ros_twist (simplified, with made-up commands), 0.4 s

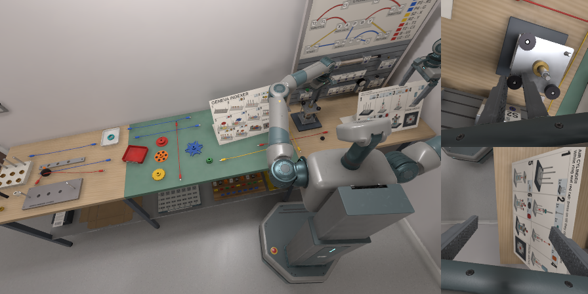R 484 -472 346, 0 0 -100, 100 0 0, 128. L 672 -94 155, 0 0 -100, -56 83 0, 25. Base. Camera -378 445 1192, 58 6 -82, -2 -100 -8

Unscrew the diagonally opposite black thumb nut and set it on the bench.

right_twist: {linear: {x: 0.000, y: 0.000, z: 0.000}, angular: {x: 0.00, y: 0.00, z: 0.00}}
right_gripper: {position: 0.128}
left_twist: {linear: {x: 0.000, y: 0.001, z: 0.000}, angular: {x: 0.00, y: 0.00, z: 2.02}}
left_gripper: {position: 0.000}
cmd_vel: {linear: {x: 0.000, y: 0.000}, angular: {z: 0.000}}
